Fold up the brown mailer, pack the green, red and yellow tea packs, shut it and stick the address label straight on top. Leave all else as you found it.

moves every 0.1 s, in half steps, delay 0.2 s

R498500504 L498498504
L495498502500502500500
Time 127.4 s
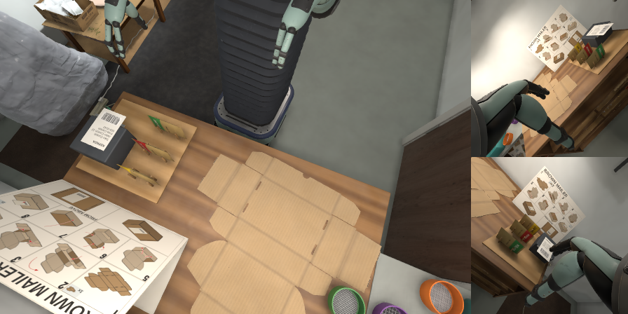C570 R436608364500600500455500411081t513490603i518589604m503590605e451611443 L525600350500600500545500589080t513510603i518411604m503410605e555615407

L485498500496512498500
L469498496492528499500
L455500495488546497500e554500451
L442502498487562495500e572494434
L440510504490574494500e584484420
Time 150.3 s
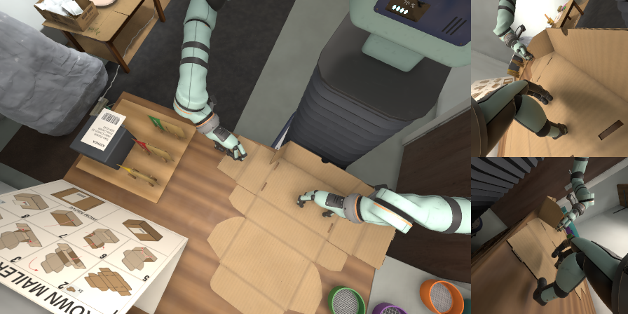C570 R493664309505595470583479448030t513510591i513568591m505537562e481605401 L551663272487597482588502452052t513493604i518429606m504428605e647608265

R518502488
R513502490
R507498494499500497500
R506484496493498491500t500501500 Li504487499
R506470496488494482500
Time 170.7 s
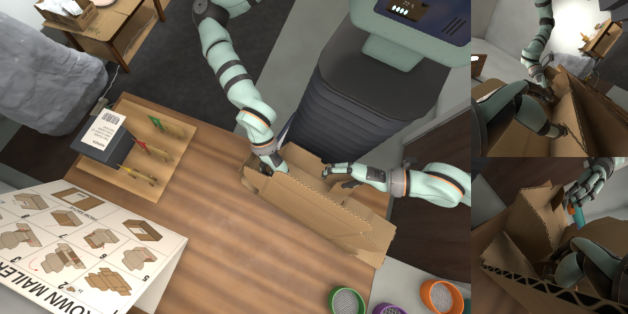C570 R521660291477592469580500440000t514532589i516544590m506539551e482606382 L562648289455589498584541465054t512493605i518427605m504427605e671604268

L507490473500494500500t502500500
L518482445500488500500t502501500
L538484438500484500500
L553492444500484500500t500502500
L538496466500488500500t499502500
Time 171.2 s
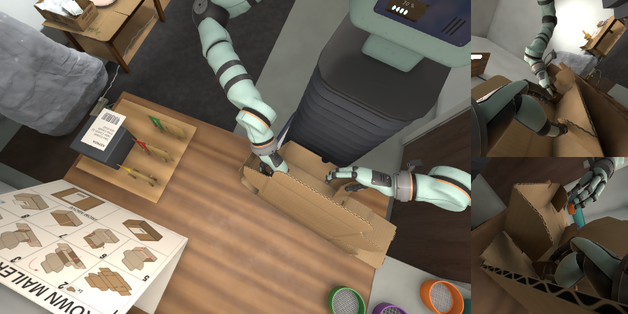C570 R521660291477592469580500440000t514532589i516544590m506539551e482606382 L565646283455589496585542469053t513492605i518427605m504427605e673602267

Lt499502500
hold
L496500498
L500500494502500496500
L515506457505498478500e488450471
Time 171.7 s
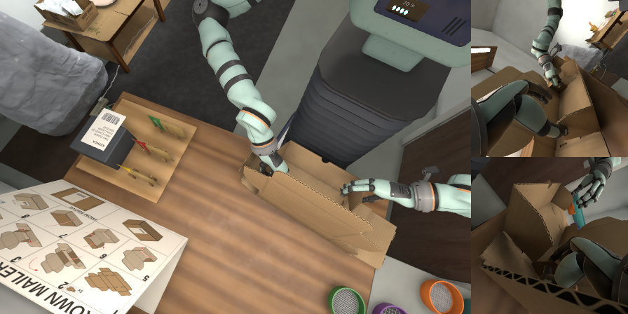C570 R521660291477592469580500440000t514532589i516544590m506539551e482606382 L571646277455589492587542475055t513494605i518427605m504427605e681598269

L532512411508492458500e475408451
L539504388517476447500
L537494388527462444500
L526496398537454457500
L511502409544448477500
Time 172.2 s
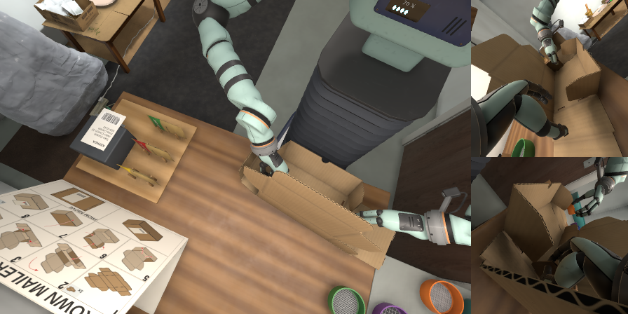C570 R521660291477592469580500440000t514532589i516544590m506539551e482606382 L580648259486599499598514489055t513495605i518427605m504427605e676583261

L495514431545440507500
L482526454537432532500
L470536488524438531500
L460536525516452524500e496536509
L465526544510468517500e508558523
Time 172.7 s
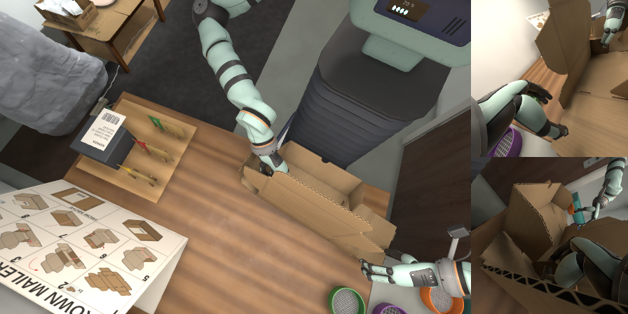C570 R521660291477592469580500440000t514532589i516544590m506539551e482606382 L580652241478593530589507545055t513495605i518427605m504427605e673583259

L493512543500484504500e528556533
L515504543490494494500e536544534
L515500547481500488500
L506500550477500487500
L497500550477500487500
